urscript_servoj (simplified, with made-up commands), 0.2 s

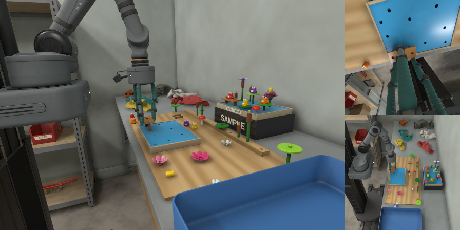R joints -83 88 27 136 -5 21 -41, 342 129 73, 0 0 -100, 51 -86 0, 54. Torso joints 762. Base. Camera 220 -595 279, 30 92 -26, 95 -32 -5
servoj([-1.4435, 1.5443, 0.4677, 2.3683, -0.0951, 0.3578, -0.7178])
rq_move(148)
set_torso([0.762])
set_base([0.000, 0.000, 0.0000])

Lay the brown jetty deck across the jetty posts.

servoj([-1.4468, 1.5480, 0.4863, 2.3693, -0.0882, 0.3334, -0.7125])
rq_move(160)
